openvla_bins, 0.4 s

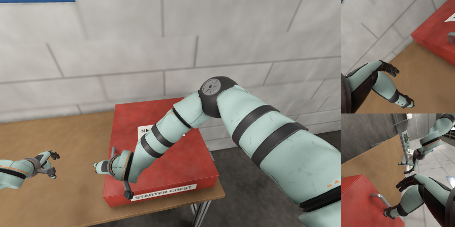R -219 204 566, -7 33 94, -100 -8 -5, 57, tips 13 5 105, 18 74 106, 3 74 105. L -463 212 614, 0 66 75, 35 70 -62, 71, tips 12 3 105, 18 -81 105, 3 -81 105. Base. Head -11 40. Camera 1573, 0 -76 -65

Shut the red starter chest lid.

164 132 93 117 137 153 180 128 128 128 128 128 128 128 128 128 128 128 128 128 128 128 223 128 128 128 128 128 128 128 128 128 128 128 128 128 128
